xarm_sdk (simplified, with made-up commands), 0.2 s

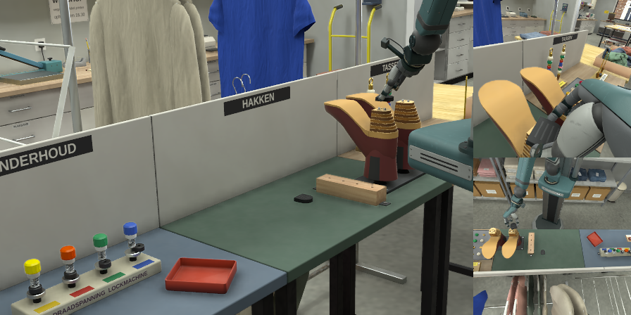R 598 -78 1085, 39 36 -85, 68 -74 0, 25, tips 16 18 125, 15 71 126, 7 44 65. Base. Camera -924 1005 1440, 89 -36 -28, -39 -92 -4
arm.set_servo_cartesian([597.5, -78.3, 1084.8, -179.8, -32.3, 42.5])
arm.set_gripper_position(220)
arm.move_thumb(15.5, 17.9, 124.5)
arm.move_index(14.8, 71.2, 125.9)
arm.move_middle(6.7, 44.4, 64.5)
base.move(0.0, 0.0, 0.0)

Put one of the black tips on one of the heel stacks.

arm.set_servo_cartesian([631.4, -135.7, 1085.8, -180.0, -31.8, 38.1])
arm.set_gripper_position(85)
arm.move_thumb(15.5, 24.4, 123.5)
arm.move_index(15.7, 63.6, 124.6)
arm.move_middle(6.6, 44.5, 64.8)
